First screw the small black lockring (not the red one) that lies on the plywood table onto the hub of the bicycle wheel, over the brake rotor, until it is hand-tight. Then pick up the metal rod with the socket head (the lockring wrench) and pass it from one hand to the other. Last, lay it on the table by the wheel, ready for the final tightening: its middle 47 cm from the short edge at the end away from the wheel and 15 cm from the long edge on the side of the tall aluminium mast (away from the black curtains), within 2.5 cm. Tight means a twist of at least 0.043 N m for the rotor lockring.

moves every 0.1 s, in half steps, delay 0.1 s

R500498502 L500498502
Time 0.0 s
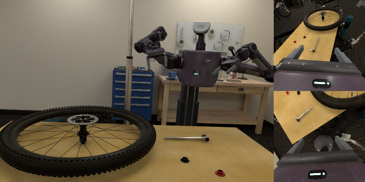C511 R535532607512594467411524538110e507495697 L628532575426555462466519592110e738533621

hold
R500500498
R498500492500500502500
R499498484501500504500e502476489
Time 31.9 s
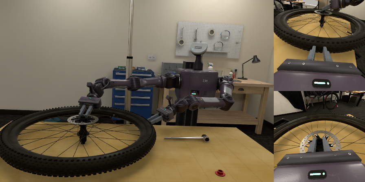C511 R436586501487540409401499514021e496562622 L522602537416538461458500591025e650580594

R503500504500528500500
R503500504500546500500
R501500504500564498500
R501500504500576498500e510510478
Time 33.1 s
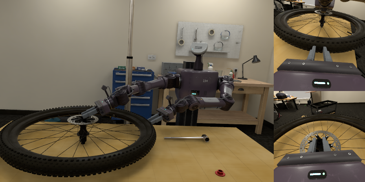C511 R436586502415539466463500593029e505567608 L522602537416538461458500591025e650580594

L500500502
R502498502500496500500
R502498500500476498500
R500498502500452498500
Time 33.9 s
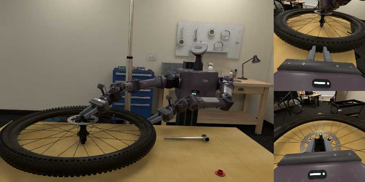C511 R436586501440540431424499565031e495566625 L522602537416538461458500591025e650580594

R504498501500430500500 L502500498
R507498503500444500469
R507496505500468498500
hold
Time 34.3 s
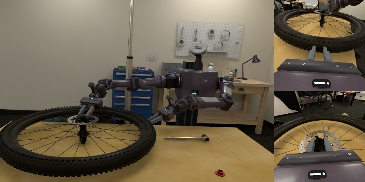C511 R437586501483540410402499519031e495563624 L522602537416538461458500591025e650580594

hold
hold
hold
hold
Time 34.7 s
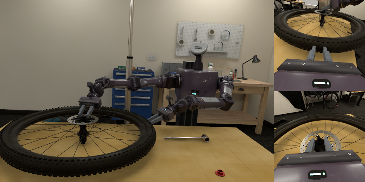C511 R437586501487540409401500514031e496562622 L522602537416538461458500591025e650580594

hold
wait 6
R507500503
hold
hold
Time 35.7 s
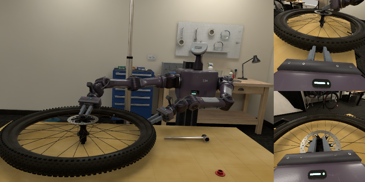C511 R437586501487540409401500515021e496562622 L522602537416538461458500591025e650580594

R504502501500522500500e489510529
R504502501500546500500
R503500504498562500500
R502500502500572500500
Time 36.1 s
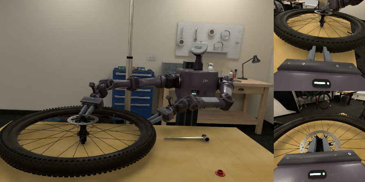C511 R436586501465540415407500538021e493564629 L522602537416538461458500591025e650580594

R502500502500578500500
R503500504498578500500
R505500503498570500500
R505500503500556498510
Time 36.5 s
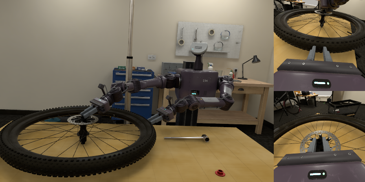C511 R436586502423539449445499583021e501567614 L522602537416538461458500591025e650580594

R505500503500532498500
hold
hold
R505500503500500498500
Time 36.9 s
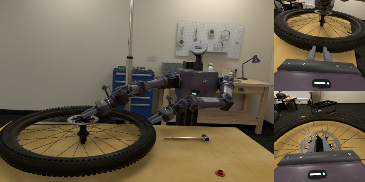C511 R436586502414539466463499593021e505567608 L522602537416538461458500591025e650580594

hold
R503496504498498500500
R501498504498480500500
R500498502500456500500
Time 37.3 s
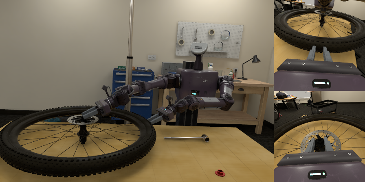C511 R437586501416539463460500592031e503567611 L522602536416538461458500591025e650580594

R500498502500436500500
R502498502502424500500
R504498501502418500500
R506498501500418500500
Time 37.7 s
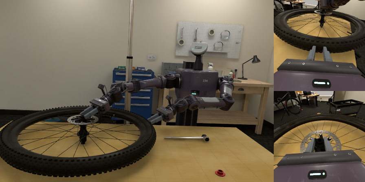C511 R436586501438540433426499568031e495566624 L522602537416538461458500591025e650580594

R506498501500428500500
R507498503500442498469
R507498503500464498500
R505496505498486500500
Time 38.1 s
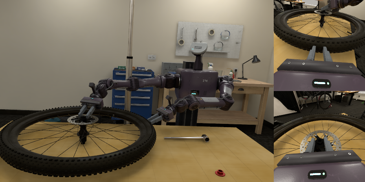C511 R437586501484540410402500518031e496562623 L522602537416538461458500591025e650580594

hold
hold
hold
hold
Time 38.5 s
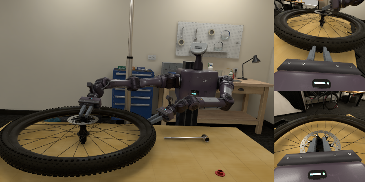C511 R436586501486539409401500515021e496562623 L522602537416538461458500591025e651580594

R507500503502518500500
R505500503502540500500
R503500504500558500500
R503500504500572500500
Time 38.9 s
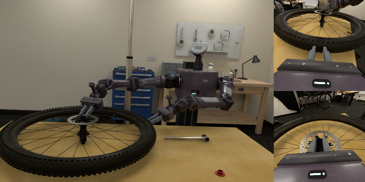C511 R436586501468540414406499535021e493564629 L522602537416538461458500591025e650580594

R503500504498578500500e518510458
R503500504498580498500
R505498503498572498500 L500500502
R505500503498560498510
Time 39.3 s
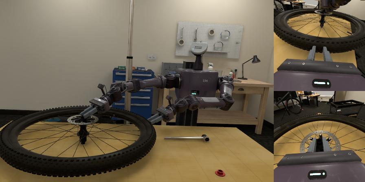C511 R436586502424539448443499582021e500567615 L522602537416538461458500591025e650580594

R505498505498538498500
hold
R505498505500502498500
hold
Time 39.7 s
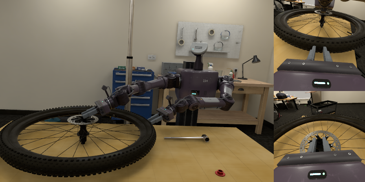C511 R436586502415540466463499593031e505567608 L522602537416538461458500591025e650580594

hold
R504498501
R502498500498484500500
R502498502498462500500
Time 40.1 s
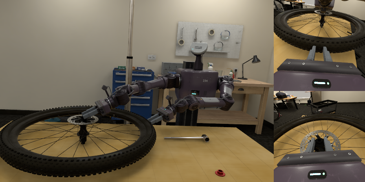C511 R436586502415540466463500593031e505567608 L522602537416538461458500591025e650580594

R499498504500440500500
R500498502500424500500
R504498501502418500500
R508498500502418500500
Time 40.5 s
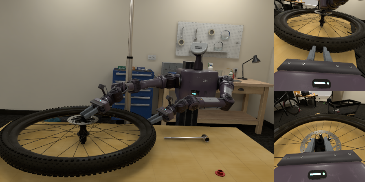C511 R436586501441540430423499564031e494565627 L522602537416538461458500591025e650580594

R507498503500426500500
R505498503500438498469
R507496503500458498500
R507496505498482500500
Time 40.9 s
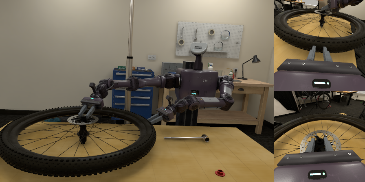C511 R437586501480541411402500522031e495563625 L522602537416538461458500591025e651580594

hold
hold
hold
hold
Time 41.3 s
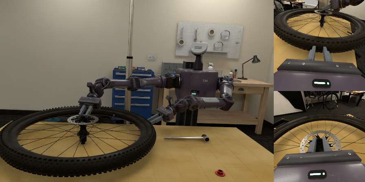C511 R436586501487540409401499514021e496562622 L522602537416538462458500591025e651580594

R507500503500514500500
R505500503500536500500
R503498504500554498500
R503498504500570498500
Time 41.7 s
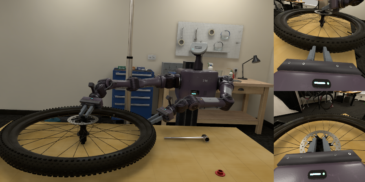C511 R436586501475540412404499527021e494564627 L522602537416538461458500591025e650580594

R503498504500578500500
R505498503498580500500e533510428
R505498503498574498500
R505498503498564498500
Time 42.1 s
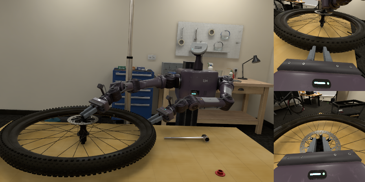C511 R436586501430539440434499576021e497566621 L522602536416538461458500591025e650581594

R505498505498544498510
R507498505
R507498505498504498500
hold
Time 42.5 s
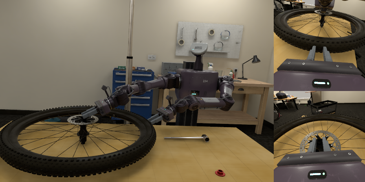C511 R436586502415539466463499593026e505566608 L522602536416538461458500591025e651581594

hold
R503498504500500500500
R500498502500488500500
R500498502500466500500
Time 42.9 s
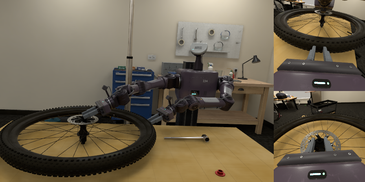C511 R437586501415540465462500592031e504567610 L522602537416538461458500591025e650581594

R499498504500444500500
R502498502500428500500
R504498501500420500500
R506498499500416498500
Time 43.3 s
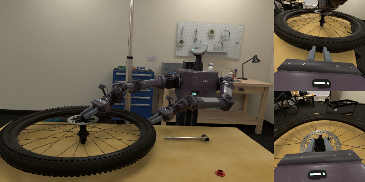C511 R436586501434540437431499572031e496566623 L522602537416538461458500591025e650581594

R506498501500424500500
R507498503500436500500
R507496503500454500469
R507496503500478500500
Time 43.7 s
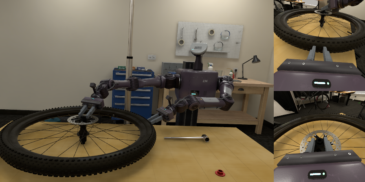C511 R437586501482540410402499520031e495562624 L522602537416538461458500591025e651581594

hold
hold
hold
hold
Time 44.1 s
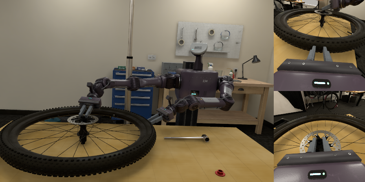C511 R437586501486540409401499514021e496562623 L522602537416538462458500591025e651581594

R507498503500510498500
R505498503500530498500
R505498503500550500500
R503498504498568500500
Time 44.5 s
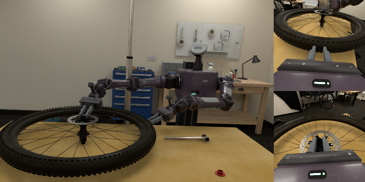C511 R436586501472540413405499530021e493564628 L522602537416538461458500591025e651581594

R503498504498578498500
R505498503498580498500
R505498503498576498500
R505498505498566498500
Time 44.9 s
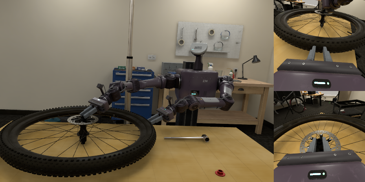C511 R436586501432540438432499574021e496566622 L522602536416538461458500591025e650581594

R505498505498548498510
R507498505498524500500
hold
hold
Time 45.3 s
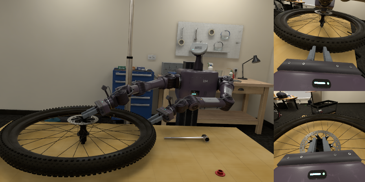C511 R436586502414539466463499593021e505567608 L522602536416538461458500591025e651581594

R507498505
hold
hold
hold
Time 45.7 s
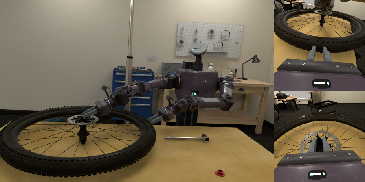C511 R436586502415539466463499593025e505567608 L522602537416538461458500591025e651581594

R503496506
hold
R501498504500492498500
R502498502500472498500
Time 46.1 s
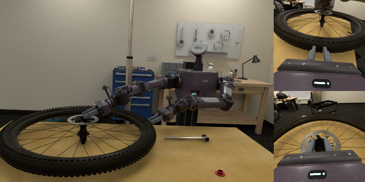C511 R436586502416540464460499592031e504568609 L522602537416538461458500591025e650581594

R500498502500450500500
R500498502500430500500
R504498501500420500500
R506498501500416500500
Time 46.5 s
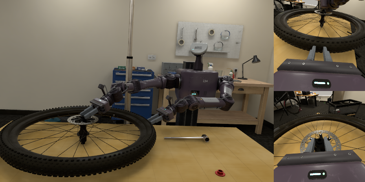C511 R436586502442540429422499563031e494566626 L522602537416538461458500591025e650581594

R508498498500420498500
R506498501500432498500
R507496503498450500469e517482452
R507494505498474500500
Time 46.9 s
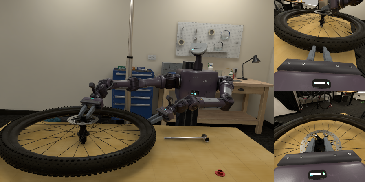C511 R437586501484540410402500518031e495563624 L522602537416538461458500591025e651581594

hold
hold
hold
hold
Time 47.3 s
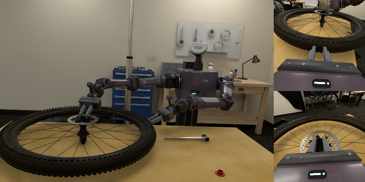C511 R437586501487540409401500514021e495562623 L522602537416538461458500591025e651580594

hold
R507498503
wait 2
R506500501500522500500
R504500501500546500500
R505500503500562500500
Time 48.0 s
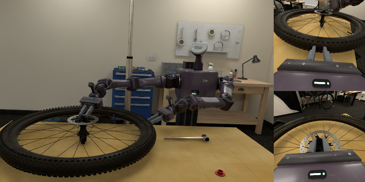C511 R436586501470540413405499532021e493564628 L522602537416538461458500591025e650580594

R503500504500572500500
R502500502500578498500
R503498504498580498500
R505498503498570498500
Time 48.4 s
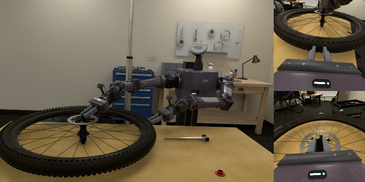C511 R436586502427540445439499579021e498567619 L522602536416538461458500591025e650580594

R505498503498556498510
R505498505498534498500
hold
hold
